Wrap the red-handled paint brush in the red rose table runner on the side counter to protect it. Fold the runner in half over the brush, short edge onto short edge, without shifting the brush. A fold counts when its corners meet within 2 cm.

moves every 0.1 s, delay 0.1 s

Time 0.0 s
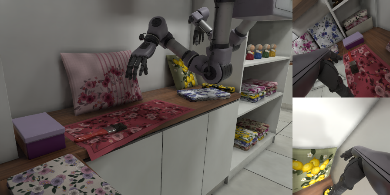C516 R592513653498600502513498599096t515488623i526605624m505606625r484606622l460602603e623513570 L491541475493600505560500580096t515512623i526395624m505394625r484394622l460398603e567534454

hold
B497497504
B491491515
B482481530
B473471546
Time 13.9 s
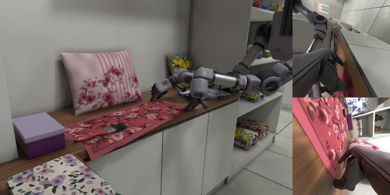C516 R513594566448575540430489429031t513515624i523578625m505544574r489540567l473538560e634565569 L559594522459575551431511428030t513484624i523422626m505456575r489460566l473462560e638552489

R499504498i500495500 L499504498501501498500
R499504498499498501500i499496500 L499504497501501498500t502496501i500505500
R499504497498498501500t502504500i499496500 L499504497t502497501i500506500
R499504498i500496500 L499504498501501499500t502497501i500506500
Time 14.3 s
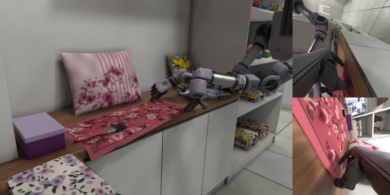C516 R513594566446575538432487428025t513518624i523572625m505544574r489540567l473538560e634565569 L558594522460575553430512429024t513480624i523425626m505456575r489460566l473462560e637550487

R499504498t503505500i500496500 L499504498501502498500t502497500i499506499
R499504497499499500500t503505500i499496500 L499504497501502498500t502496500i499507499
R499504497t503505500i499496500 L499504497t502496500i499507499
R500504498t503505500i500496500 L499504498t502497500
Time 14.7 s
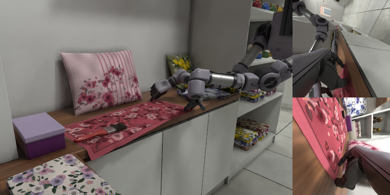C516 R512594564445575537433486427021t512519624i522567625m505544574r489540567l473538560e633565569 L557594520462575554429514431017t513475624i523429626m505456575r489460566l473462560e634547485

R500503497t503505500i500496500 L500503498t502497500
R499503497t503505500i500496500 L499503497t502497500i500505500
R499503497t503505500i500496500 L499503497
R499503497t502505500i499496500 L499503497t502497501i500506500
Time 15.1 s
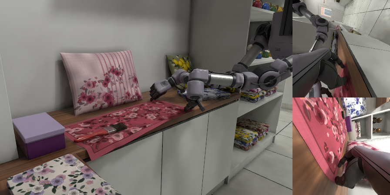C516 R511594564444575536433485427015t513523624i522562625m505544574r489540567l473538560e633564569 L556594520463575555429515431013t513471624i522430626m505456575r489460566l473462560e633546484

R499503497t502505500i500496500 L499503497i499508499
R499503497t502505500i500496500 L498502496t501497500i499509499
R499502497500500500500t502505500i500496500 Lt501496500i499509499
R499502497t501505500i500496500 L499502497t501496500i499508499
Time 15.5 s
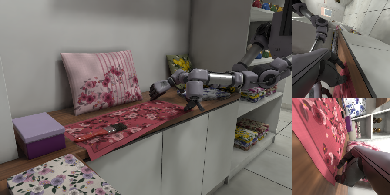C516 R510594563444575536433485427007t514528624i521557625m505544574r489540567l473538560e632563568 L556594519463575555429515431008t514467624i522433626m505456575r489460566l473462560e632544483

Rt501505500i500497500 L499502497i499509499
Rt501505500i500496500 Lt500496500i499509499
Rt500505500 Lt500496500i499509499
R501502500t500505500i500496500 L501502499t500496500i499509499
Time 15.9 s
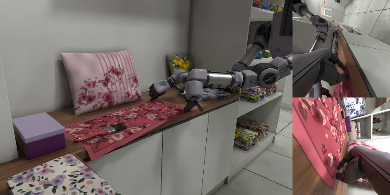C516 R509594562444575536433485427000t515533624i521552625m505544574r489540567l473538560e631563568 L555594518463575555429515431001t515463624i522438627m505456575r489460566l473462560e631543483

Rt500505500i500496499 Lt500496500i499510499
Rt500505500i500495499 Lt500496500i499510499
Rt500505500 Lt500495500i499510498
Rt500506500 Lt500495500i499510497
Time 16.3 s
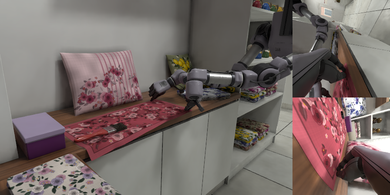C516 R509594562444575536433485427000t515538625i521550625m505544574r489540567l473538560e631563568 L555594518463575555429515431000t515458625i521444627m505456575r489460566l473462560e631543483

Rt500507500 Lt500495500
Rt501507499 Lt501495498i499508497m500500499r500500499l500500499
Rt501508497i499494498r500500499l500500499 Lt502489496i499514495m500500497r500500497l500500498
Rt502515494i499487494m500500497r500500497l500500498 Lt502483493i498520491l500500497
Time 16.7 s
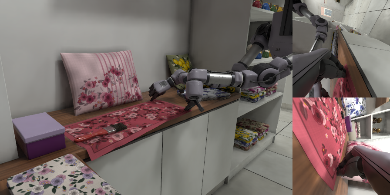C516 R509594562444575536433485427000t514541626i521551626m505544574r489540567l473538560e631563568 L555594518463575555429515431000t514457626i521448626m505456575r489460566l473462560e631543483

Rt503520492i499481491l500500497 Lt503481492i498522490m500500497r500500497
Rt503520492i498480491m500500497r500500497 Lm500500497r500500497l500500498
Rm500500497r500500497l500500498 Lm500500497r500500497l500500498
Rm500500497r500500497l500500498 Lm500500497r500500497l500500498
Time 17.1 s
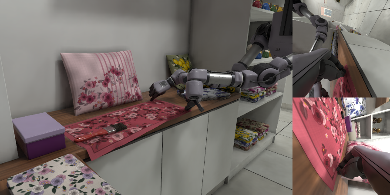C516 R509594562444575536433485427000t512544624i521549625m505544572r489540563l473538557e631563568 L555594518463575555429515431000t512454624i521449626m505456571r489460562l473462557e631543483

Rm500500497r500500497l500500498 Lm500500497r500500497l500500498
Rt506519493m500500497r500500497l500500498 Lm500500497l500500498
Rm500500497l500500498 Lm500500497r500499497l500499498
Rm500500497r500501497l500501498 Lm500500497l500499498
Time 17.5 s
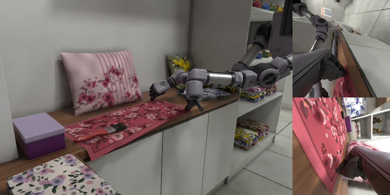C516 R509594562444575536433485427000t510547623i520545624m505544568r489540560l473538555e631563568 L555594518463575555429515431000t512454624i521449626m505456567r489460559l473462554e631543483

Ri499485492m500500497l500501498 Lm500500497l500499498
Rm500500497l500501498 Lm500499498r500499499
Rm500500497r500501499 Lm500499498r500498499l500499499
Rm500501497r500501499l500501499 Ll500499499
Rr500502499l500501499 Ll500499499
Rl500501499
Ll500499500
Rl500501500
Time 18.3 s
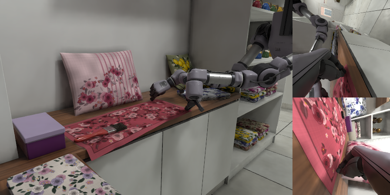C516 R509594562444575536433485427000t510548623i520545624m505546563r488543556l472540551e631563568 L555594518463575555429515431000t512454624i521450626m505455563r488457556l472459551e631543483

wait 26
R501498500t506513495i499488494m500499500 L501499499t505487495i499518492m500500501
R501494500t504497500i500503500m500500502r500498503l500498503 L501495499t504502499i500502498m500501504r500502503l500502503
R501492500t502480502i502526504m500499504r500499506l500499504 L501493500t502523501i502480501m500501508r500501506l500501504
R500492500t503469502i503536502m500497508r500498508l501498507 L500492501t501527501i502472501m500500508r500502508l501502507
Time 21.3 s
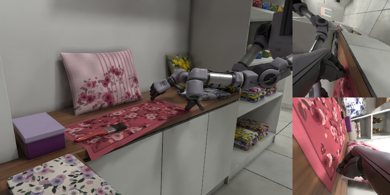C516 R510593562444575536433485427000t510546623i520547624m505545564r488542557l472539552e631563568 L555593518463575554429515431000t513457624i521449625m505456565r488458557l472461552e631544483

R501495501t504472502i503531502m500498508l500499505 L500495502t501529500i503472500m500500506l500501505
R502497502t503479500i502516499m500499507r500499505l500499504 L502497502500499500500m500500505r500501505l500501504
R503500503t502490499r500499503 L503499503r500501503
R503500503500501499500 L503500504500499500500
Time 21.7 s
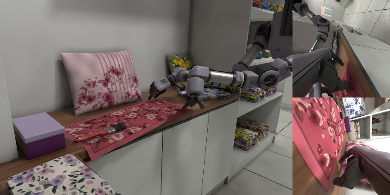C516 R510591562444575536433485427031t515515625i523580626m505543573r489541565l473538559e632563568 L556591519462575554430515430033t515486624i523420626m505456573r489459565l473462559e632545484

R503499503 L502499504500499501500
R502499502 L502500503499499501500
R503500503501500500500 L502500503499499500500
R504500503 L502499503500499500500
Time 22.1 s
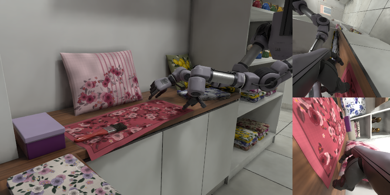C516 R511591564445575537432486428035t515512624i524581626m505543574r489540566l473538559e632564568 L557591520461575553430514429036t515488624i524419625m505456575r489460566l473462559e635548485

R503499503501501499500 L502499503500498500500
R503499502 L503500503
R503499502 L503500504499499501500
R503500503 L502499504499499501500
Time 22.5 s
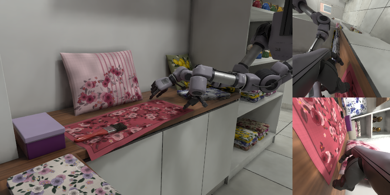C516 R513591565446575538432487428035t515512624i524581626m505543574r489540566l473538559e633564568 L558591521460576552432513428036t515488624i524419625m505456575r489460566l473462559e637550487

R502500503 L502499504
R502500503 L502499503500499500500
hold
R501500501501501499500
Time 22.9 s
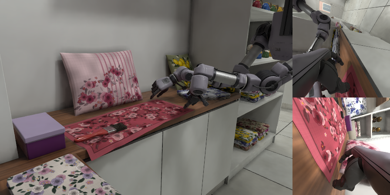C516 R514590566446575538432487428035t515512624i524581626m505543574r489540566l473538559e634565569 L558590523459576551433512427036t515488624i524419625m505456575r489460566l473462559e638552489

hold
R500500499500500500500
hold
hold
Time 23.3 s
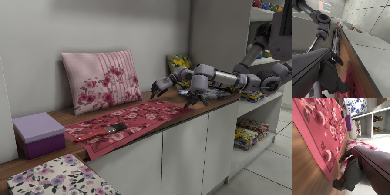C516 R514590566447575539431488429035t515512624i524581626m505543574r489540566l473538559e634565569 L558590523459576551433512427036t515488624i524419625m505456575r489460566l473462559e639552489

R502504501 L497505497500499500500
R504508501 L494509494500498500500
R504510501 L496509495
R502508500 L499507498
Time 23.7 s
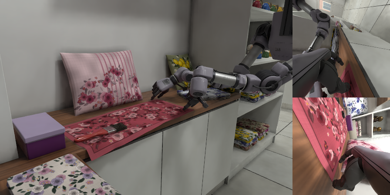C516 R515593566447575539431488428035t515512624i524581626m505543574r489540566l473538559e635566569 L557593521458576550434513426036t515488624i524419625m505456575r489460566l473462559e638551488

R500507500 L500507500
R500506500 L499506500
R500506500 L500506500
L501505501t503502501
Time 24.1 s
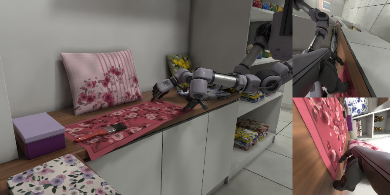C516 R515594566447575539431488429036t513511624i524581626m505543574r489540566l473538559e636566569 L557594521457575550434512426034t512486624i524419625m505456575r489460566l473462559e637551487

Rt504500501 Lt504503501
hold
Rt504503500i500498499 Lt504500501i500502500
R500505501t503504500i499495500 L501504501t503496500i499505500
R499505500499499501500 L500505500
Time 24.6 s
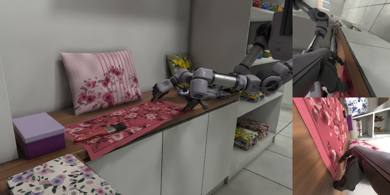C516 R515594566447575539431488429035t512511624i523580625m505543574r489540566l473538559e636566569 L557594520457575550434511426033t512486624i524419625m505456575r489460566l473462559e638551487

R499505499498499501500t503505500i499495500 L499505499502501498500
R499505498498499501500i499495500 L499505498t503496500i500505500
R499505498498498501500i500495500 L499505498501502498500t503496501i500505500
R499504498t504505500i499495500 L499505498501502498500
